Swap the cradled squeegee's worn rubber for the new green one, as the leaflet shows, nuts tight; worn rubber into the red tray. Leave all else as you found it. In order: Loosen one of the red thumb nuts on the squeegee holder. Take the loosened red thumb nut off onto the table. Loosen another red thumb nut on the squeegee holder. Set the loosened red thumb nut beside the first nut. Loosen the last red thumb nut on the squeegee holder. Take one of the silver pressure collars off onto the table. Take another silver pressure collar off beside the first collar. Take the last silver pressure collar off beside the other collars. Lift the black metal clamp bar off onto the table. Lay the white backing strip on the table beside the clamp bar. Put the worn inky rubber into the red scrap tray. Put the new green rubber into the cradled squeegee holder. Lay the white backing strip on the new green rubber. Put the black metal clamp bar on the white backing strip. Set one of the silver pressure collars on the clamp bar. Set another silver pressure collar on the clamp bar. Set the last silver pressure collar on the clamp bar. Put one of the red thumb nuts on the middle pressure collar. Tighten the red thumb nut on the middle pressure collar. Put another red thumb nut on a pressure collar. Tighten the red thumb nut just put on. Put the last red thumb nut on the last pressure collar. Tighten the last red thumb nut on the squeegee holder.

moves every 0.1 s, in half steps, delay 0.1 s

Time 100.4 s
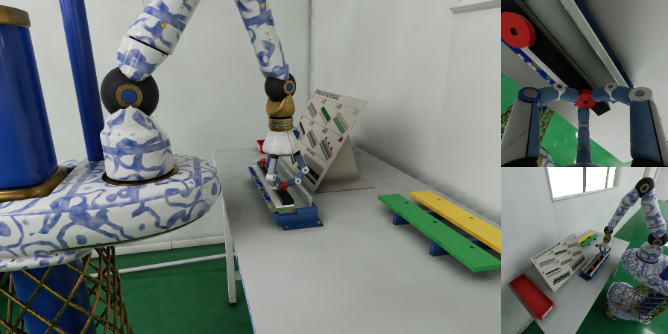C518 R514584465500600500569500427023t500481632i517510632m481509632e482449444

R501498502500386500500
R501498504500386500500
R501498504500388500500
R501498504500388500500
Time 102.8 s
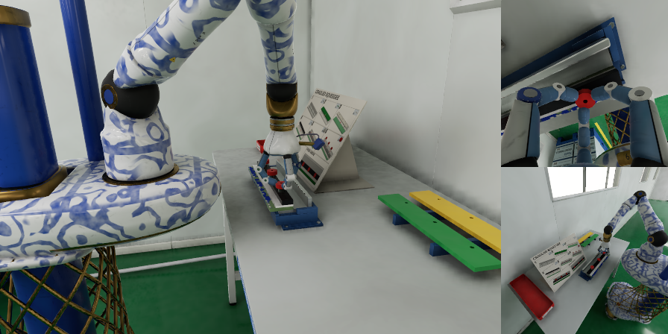C518 R514584464499600500445499417023t500481632i518509632m482509632e498470403

R499500498500446500500i501500500m499500500
R499500498500476500500t500498500i502501500m499501500
R499500498500494500500t500498500i502501500m499502500
Rt500498500i503501500m498502500
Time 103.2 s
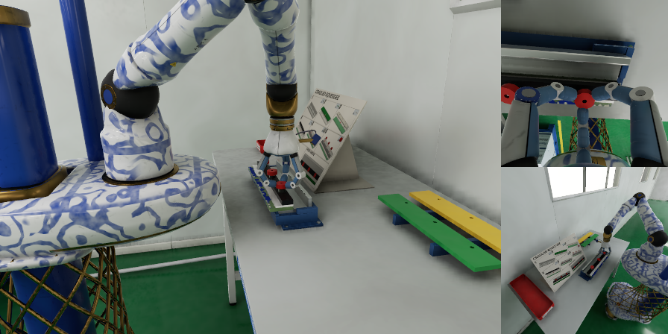C518 R514584464499600499475498403027t500479632i519510632m480509633e499471401

Rt500495500i503502500m497504500
Rt500496500i503502500m498503500
hold
R500500500500514500500
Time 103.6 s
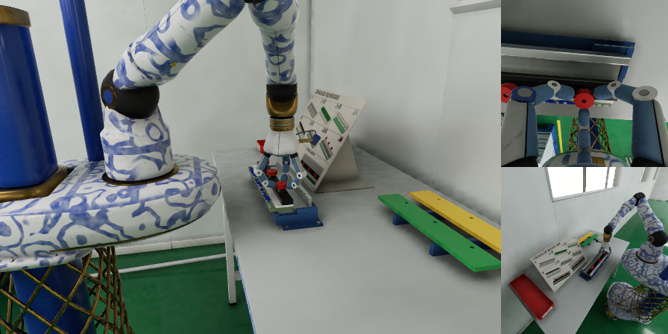C518 R514584464499600499475499403035t500474632i522512632m477513633e499471401

R500500500500540500500
R500500500500570500500e495484515
R499498503500596500500
R498498501498610501500
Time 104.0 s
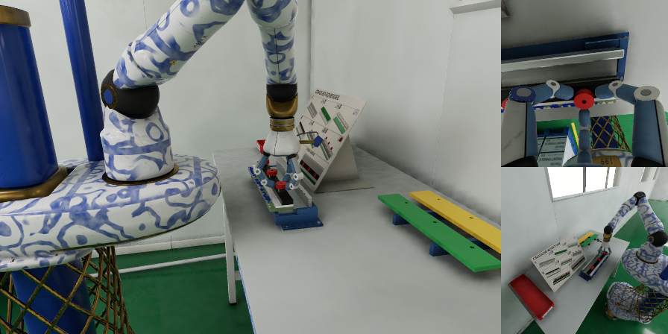C518 R514584464499600499441499419036t500474632i523512632m477513633e497468405

R500498500498616501500
R501500502500618500500e488472532
R501500502499618498500
R500500500498618501500
